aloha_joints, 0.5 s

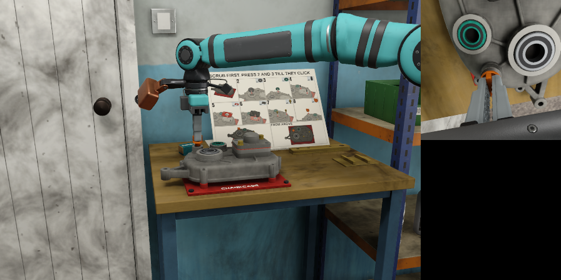R joints -21 18 77 0 85 -45, 794 277 112, 0 1 -100, -91 42 0, 6. Camera -39 819 360, 79 -56 -25, -58 -81 -2
[-0.360, 0.317, 1.337, 0.005, 1.479, -0.782, 0.05]

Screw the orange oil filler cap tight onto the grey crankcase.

[-0.361, 0.317, 1.346, 0.004, 1.468, -0.681, 0.00]
